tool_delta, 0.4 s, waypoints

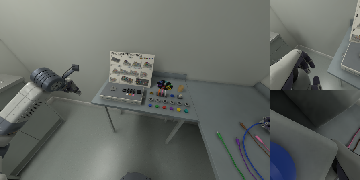R 816 541 281, 10 70 71, 5 71 -71, 0, tips 18 37 106, 18 60 107, 7 45 63, -10 43 56, -22 42 51. L -343 384 399, 22 96 20, 67 0 -75, 13, tips 17 -27 106, 17 -67 108, 7 -44 74, -10 -40 66, -21 -39 59. Base. Head 0 43. Camera 581, 0 68 73, 100 0 0

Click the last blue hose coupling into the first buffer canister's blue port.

R499501497500500500508t500493501i499506500m500500501r500500500l501499501 L500500500t500500501i500500500m500500500r500500500l501500499 B500500500
